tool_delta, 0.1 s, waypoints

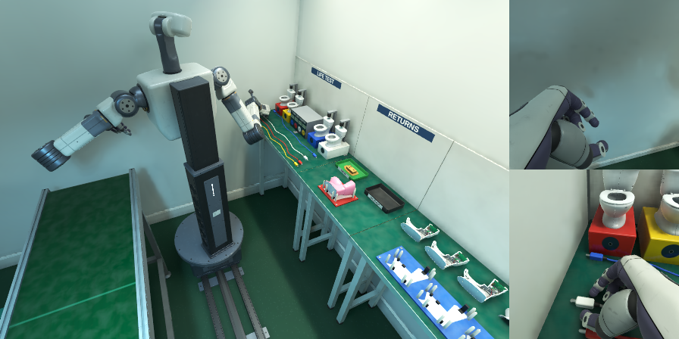R 37 879 1719, -16 82 55, 96 0 27, 12, tips 15 27 124, 15 66 125, 6 44 74, -10 40 66, -22 39 59. L -731 769 1311, 51 82 26, 45 0 -89, 12, tips 15 -28 124, 15 -65 125, 6 -44 74, -10 -40 66, -22 -39 59. Base. Camera 894, -1 63 78, 100 2 0

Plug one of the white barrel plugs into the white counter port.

R500500500500500500491t500507501i500494500m500500500r500500500l501500500 L500500500501500500501t500500500i499499500m500500500r500500500l501500500 B500500500
